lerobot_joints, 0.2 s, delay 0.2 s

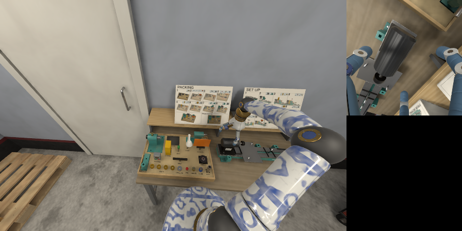R joints 59 48 58 88 -43 67 7, 536 -195 200, 1 0 -100, 100 1 1, 122, tips 0 -69 147, 59 34 147, -59 34 147. Torso joints 580. Base. Head 4 42. Camera 24 156 812, 74 5 -67, 7 -100 0
{"j1.pos": 58.5, "j2.pos": 48.4, "j3.pos": 57.6, "j4.pos": 88.2, "j5.pos": -43.0, "j6.pos": 67.4, "j7.pos": 6.9, "grip.pos": 86, "thumb_x.pos": 0.0, "thumb_y.pos": -69.2, "thumb_z.pos": 147.1, "index_x.pos": 59.5, "index_y.pos": 34.4, "index_z.pos": 146.8, "middle_x.pos": -59.4, "middle_y.pos": 34.3, "middle_z.pos": 146.9, "t1.pos": 580.3, "forward.pos": 0.0, "left.pos": 0.0, "turn_left.pos": 0.0, "pan.pos": 3.9, "tilt.pos": 42.0}

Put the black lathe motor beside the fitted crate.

{"j1.pos": 58.0, "j2.pos": 49.3, "j3.pos": 56.3, "j4.pos": 89.0, "j5.pos": -44.0, "j6.pos": 65.4, "j7.pos": 7.5, "grip.pos": 86, "thumb_x.pos": 0.0, "thumb_y.pos": -69.4, "thumb_z.pos": 147.1, "index_x.pos": 59.8, "index_y.pos": 34.6, "index_z.pos": 146.7, "middle_x.pos": -59.7, "middle_y.pos": 34.4, "middle_z.pos": 146.9, "t1.pos": 580.4, "forward.pos": 0.0, "left.pos": 0.0, "turn_left.pos": 0.0, "pan.pos": 3.9, "tilt.pos": 42.0}
